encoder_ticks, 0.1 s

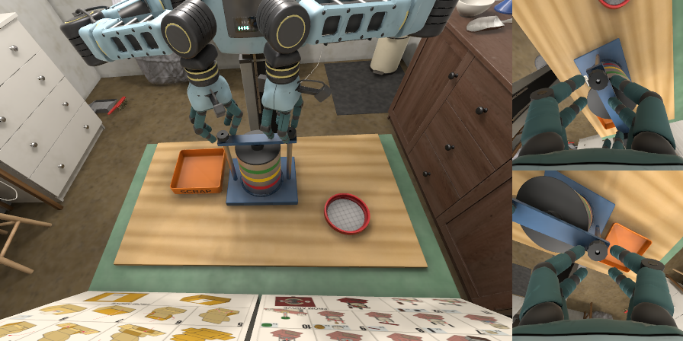R joints 91 33 -80 102 -87 101 -47, 452 -97 1022, 0 0 -100, 43 -90 0, 33, tips 19 -25 131, 19 25 131, -19 24 131, -19 -24 131. L joints 95 25 -84 95 -85 98 46, 461 50 1022, 0 0 -100, 91 -42 0, 34, tips 19 25 131, 19 -25 131, -19 -24 131, -19 24 131. Torso joints 687. Base. Camera 853 37 1404, -58 -9 -81, -3 100 -9
3085,2429,1143,3206,1058,3192,1517,33,19,-25,131,19,25,131,-19,24,131,-19,-24,131,3124,2329,1097,3125,1076,3160,2570,34,19,25,131,19,-25,131,-19,-24,131,-19,24,131,687,0,0,2048

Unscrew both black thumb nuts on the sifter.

3088,2408,1138,3199,1059,3189,1945,33,19,-25,131,19,25,131,-19,24,131,-19,-24,131,3112,2352,1110,3158,1072,3168,2165,33,19,25,131,19,-25,131,-19,-24,131,-19,24,130,687,0,0,2048
